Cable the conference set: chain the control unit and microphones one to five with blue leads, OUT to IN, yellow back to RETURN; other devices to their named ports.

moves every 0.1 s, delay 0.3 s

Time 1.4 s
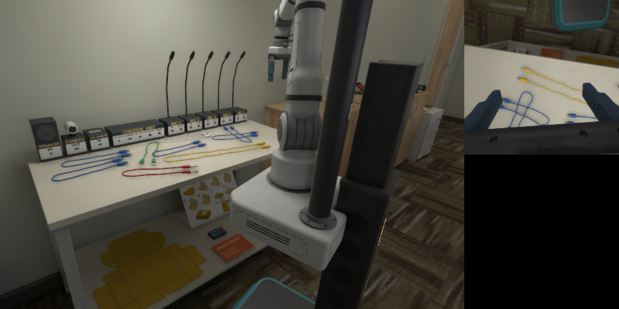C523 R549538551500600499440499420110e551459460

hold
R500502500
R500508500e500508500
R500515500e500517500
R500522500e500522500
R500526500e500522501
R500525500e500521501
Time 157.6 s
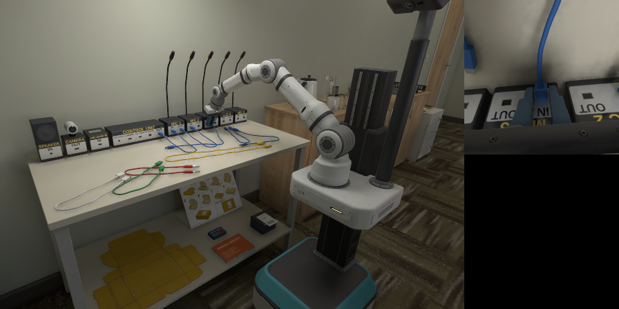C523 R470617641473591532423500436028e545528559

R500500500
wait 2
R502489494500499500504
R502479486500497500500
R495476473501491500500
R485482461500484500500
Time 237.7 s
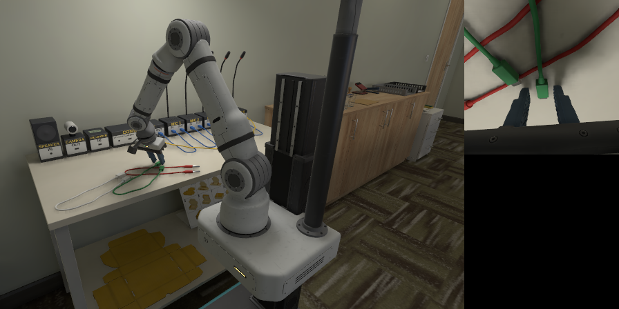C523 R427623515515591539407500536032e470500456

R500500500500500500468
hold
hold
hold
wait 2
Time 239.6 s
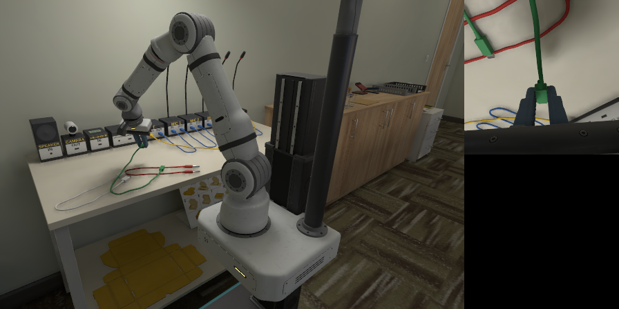C523 R407603516502591542400500504015e471498451

R450510524500476501500
R451511524500477501500
R452512524501478500500
R458514524501481501500
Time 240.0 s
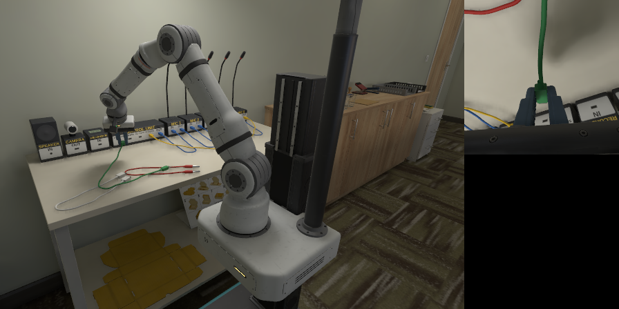C523 R382605525484591539407500462015e460507459

R465517524500486501500
R474518522500492501500
R483517517500496500500
R491512510
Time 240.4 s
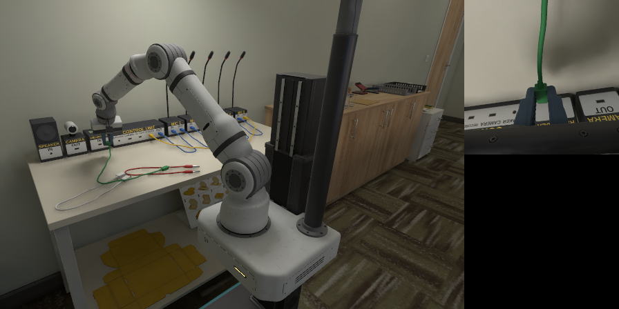C523 R363611534474591533421500438015e450520468

R496506505
hold
hold
hold
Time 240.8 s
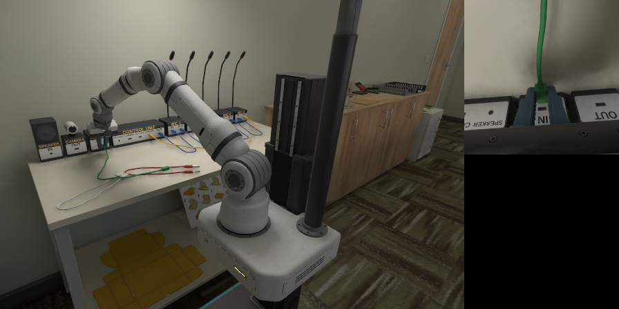C523 R358617539473591532424500436015e445528472

R498500505
R495500510501501500500
R494501511
R495500508
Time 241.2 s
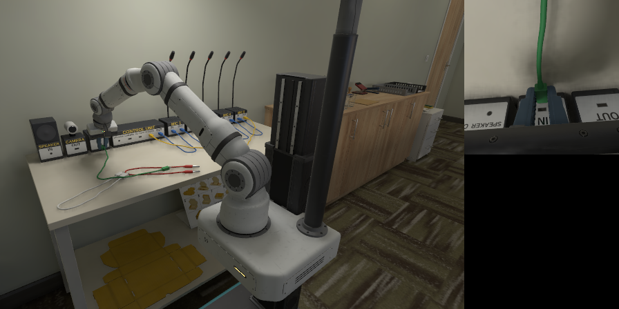C523 R357617540473591532423500436015e445529472

R495499507500500501500
R495500506
R497500504
hold
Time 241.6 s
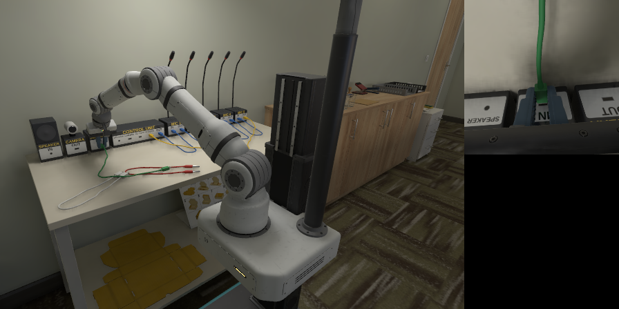C523 R355617544473591533423500436015e443533474

hold
R496500505501500501500
R494500508502500502500
R493500509503500502500
R492500510503500503500
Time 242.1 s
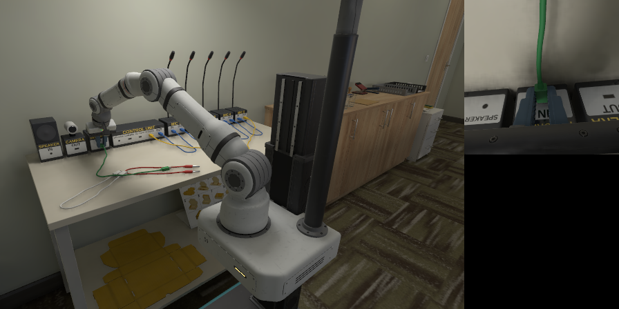C523 R355617544473591532423500436015e443534475

R493499509
R494499508502500502500
hold
hold
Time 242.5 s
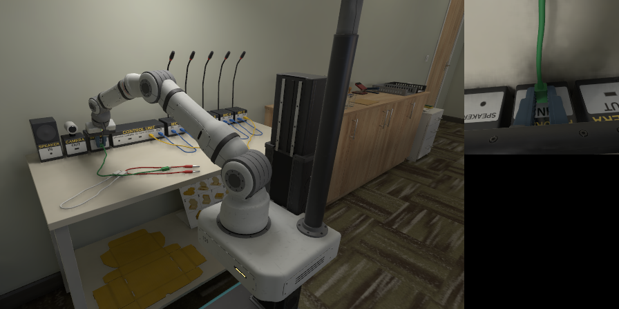C523 R353617545472590533423500436015e442536475

R496499506
R498499503501500501500
R500499501500500500500
R501499499499500500500
hold
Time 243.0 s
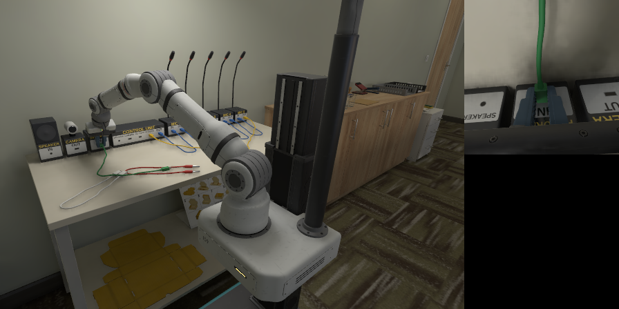C523 R353617545472590534423500436015e442535475

hold
R501499499500500499513
hold
hold
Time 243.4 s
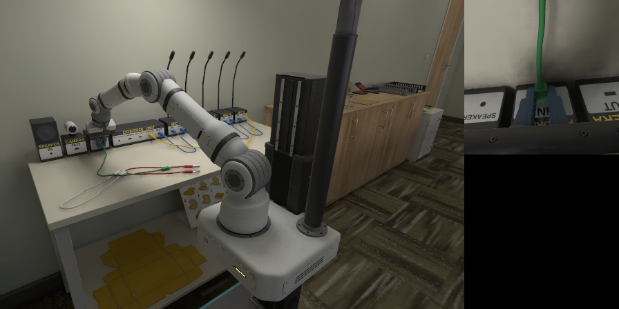C523 R353617545472590533423499436015e443535475

hold
R501500499
hold
hold
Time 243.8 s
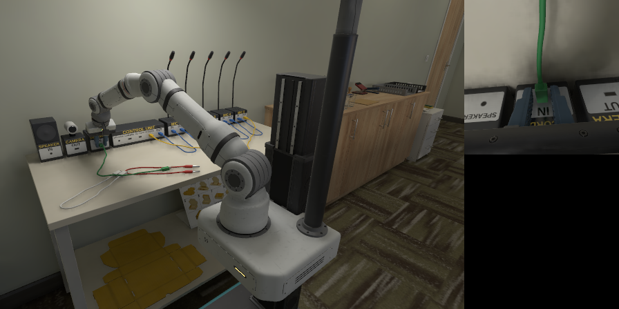C523 R354617545473590533423500436028e442535475

hold
R505488495500501500500
R512478489500504500500
R526476481500512500500
R539484476499520500500
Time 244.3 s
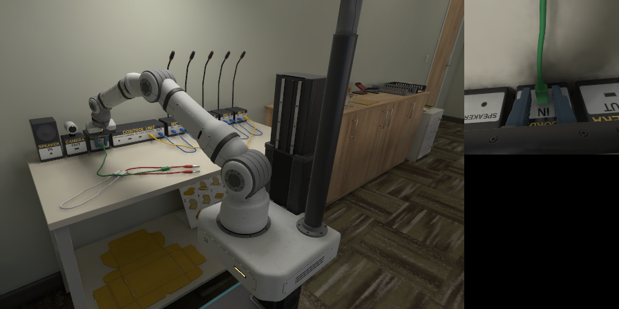C523 R355615544473591533423500437028e443533474

R547491474499526500500
R551496473500530500500
R552500473500532500500
R553501473499532500500
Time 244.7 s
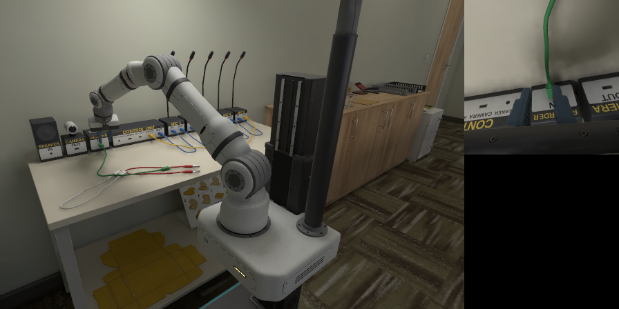C523 R370608535482590539409499459028e452517466

R554501473499532499500
R553501473499532499500
R553500473499533499500
R554500473499533499500
